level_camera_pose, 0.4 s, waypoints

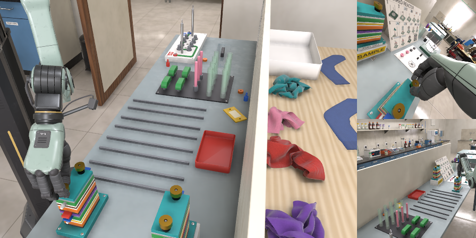R -291 562 488, 0 100 0, -3 0 -100, 17, tips 19 36 149, 31 73 150, 8 72 150, -13 48 78. Base. Camera 731, -1 59 81, 100 1 0
R427641372500600500497500400017t500500500i500500500m500500500r500500500 B500500500

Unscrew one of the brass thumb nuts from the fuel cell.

R427640372500600500516500401000t504527490i498487495m499487494r500500495
